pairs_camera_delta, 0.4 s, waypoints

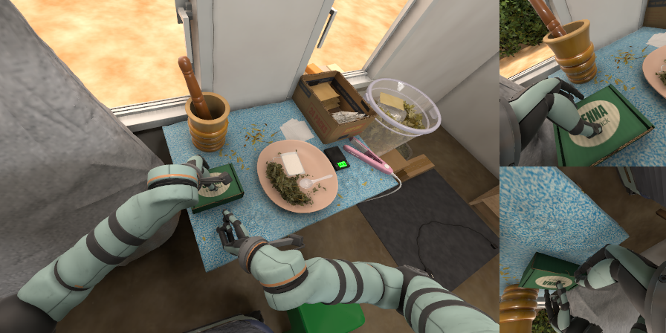R -56 112 478, -39 -73 56, -53 68 51, 0, tips 10 35 103, 16 43 105, 5 37 59. L -103 27 536, 28 41 87, 39 78 -49, 38, tips 14 -5 104, 13 -75 106, 5 -36 62. Base. Head -17 30. Camera 534, 15 -50 -85

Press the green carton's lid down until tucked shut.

R: position x=+0 y=+0 z=+0 thumb thumb_x=+2 thumb_y=+2 thumb_z=-1 index index_x=+0 index_y=-1 index_z=+0 middle middle_x=+0 middle_y=+0 middle_z=+1 | L: position x=-10 y=-20 z=-71 rotation rx=-4.2 ry=+1.1 rz=-1.4 grip=+22 thumb thumb_x=-1 thumb_y=+15 thumb_z=+0 index index_x=+0 index_y=-13 index_z=-2 middle middle_x=+0 middle_y=+0 middle_z=+0 | base forward=+0 left=+0 turn_left=+0.0
